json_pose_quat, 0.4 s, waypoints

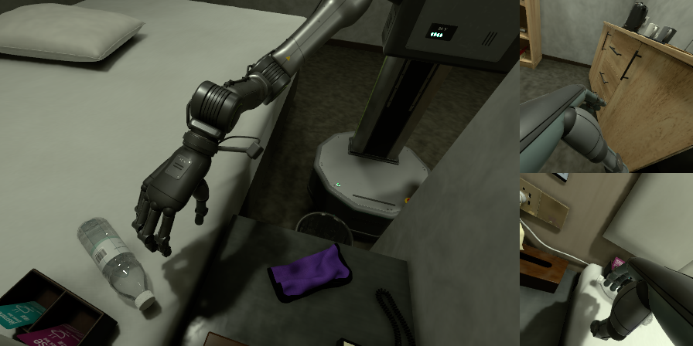R 829 -533 215, 20 -3 -98, 93 -30 20, 72, tips 18 11 148, 25 101 150, 5 100 149, -15 101 144, -33 104 130. L 471 459 117, 81 -7 -59, -1 -100 9, 114, tips 18 13 147, 25 -124 148, 5 -124 149, -15 -125 145, -33 -123 122. Camera 1041 -340 670, -66 -15 -74, -27 96 5
{"right": {"position": [0.829, -0.533, 0.215], "rotation": [0.072, 0.804, 0.586, 0.074], "gripper": 0.072, "thumb": [0.018, 0.011, 0.148], "index": [0.025, 0.101, 0.150], "middle": [0.005, 0.100, 0.149], "ring": [-0.015, 0.101, 0.144], "little": [-0.033, 0.104, 0.130]}, "left": {"position": [0.471, 0.459, 0.117], "rotation": [0.045, 0.891, 0.015, 0.452], "gripper": 0.114, "thumb": [0.018, 0.013, 0.147], "index": [0.025, -0.124, 0.148], "middle": [0.005, -0.124, 0.149], "ring": [-0.015, -0.125, 0.145], "little": [-0.033, -0.123, 0.122]}}

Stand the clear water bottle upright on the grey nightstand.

{"right": {"position": [0.875, -0.651, 0.262], "rotation": [0.196, 0.842, 0.502, 0.038], "thumb": [0.018, 0.010, 0.148], "index": [0.025, 0.100, 0.150], "middle": [0.005, 0.101, 0.149]}}
